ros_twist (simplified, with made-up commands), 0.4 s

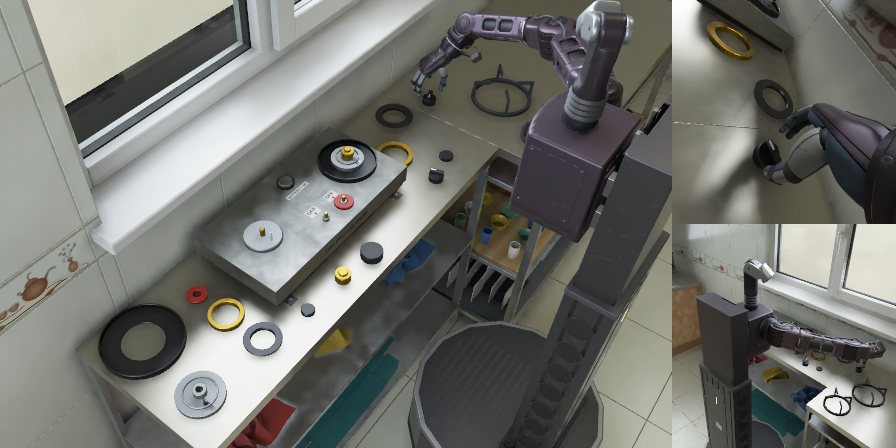R 557 -356 36, 0 0 -100, 60 80 0, 49, tips 13 9 104, 20 71 105, 5 71 105, -8 34 55, -18 33 50. Base. Camera -221 1053 1232, 42 -53 -74, -79 -62 0

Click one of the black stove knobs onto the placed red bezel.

twist: {linear: {x: 0.000, y: 0.001, z: -0.047}, angular: {x: 0.00, y: 0.00, z: 0.00}}
gripper: {position: 0.049}
thumb: {thumb_x: -0.002, thumb_y: -0.028, thumb_z: 0.002}
index: {index_x: 0.002, index_y: 0.007, index_z: 0.000}
middle: {middle_x: 0.000, middle_y: 0.010, middle_z: 0.003}
ring: {ring_x: 0.000, ring_y: 0.000, ring_z: 0.007}
little: {little_x: 0.000, little_y: 0.000, little_z: 0.005}
cmd_vel: {linear: {x: 0.000, y: 0.000}, angular: {z: 0.000}}
